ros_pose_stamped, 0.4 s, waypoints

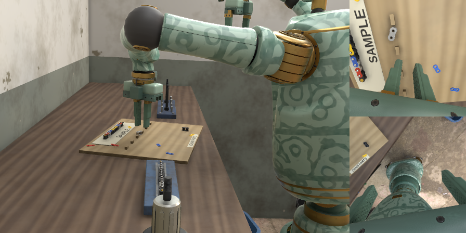R 395 -118 1171, 0 0 -100, 0 -100 0, 110. L 502 236 913, 0 0 -100, -99 -11 0, 20. Camera -229 1091 1205, 57 -79 -23, -81 -59 5
right_pose: {position: {x: 0.3945, y: -0.1181, z: 1.1715}, orientation: {x: 1.000, y: 0.000, z: 0.000, w: 0.000}}
right_gripper: {position: 0.1100}
left_pose: {position: {x: 0.5021, y: 0.2362, z: 0.9133}, orientation: {x: 0.746, y: -0.665, z: -0.002, w: 0.000}}
left_gripper: {position: 0.0201}

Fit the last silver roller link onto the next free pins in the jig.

right_pose: {position: {x: 0.3943, y: -0.1180, z: 1.1715}, orientation: {x: 1.000, y: 0.000, z: -0.001, w: 0.000}}
left_pose: {position: {x: 0.5433, y: 0.2018, z: 0.8996}, orientation: {x: 0.710, y: -0.704, z: 0.001, w: -0.001}}
